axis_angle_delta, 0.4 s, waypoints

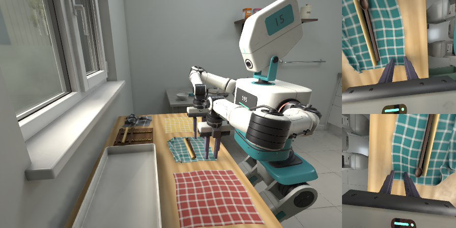R 335 -99 16, 0 9 -100, 100 2 0, 32. L 325 98 15, 0 -9 -100, -100 -1 0, 32. Base. Camera 561 803 485, -7 -94 -34, -100 8 -1

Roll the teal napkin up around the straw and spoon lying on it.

right position: 0.0 0.1 -0.2
left position: 0.0 -0.1 -0.3; rotation: -0.82 -0.49 -0.29 0.1
base: 0.0 0.0 0.0
